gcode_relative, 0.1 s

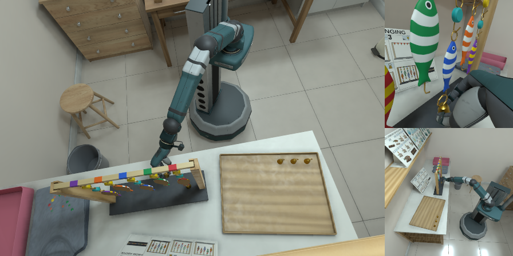R 49 -805 938, 40 -41 -82, -61 -79 9, 9, tips 16 29 124, 16 61 126, 7 45 62. Base. Camera 335 -892 1908, -25 32 -91, 90 42 -10

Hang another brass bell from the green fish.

G91 G1 X3.4 Y-3.6 Z-0.1 A-0.4 B-0.2 C0.0 S0.0
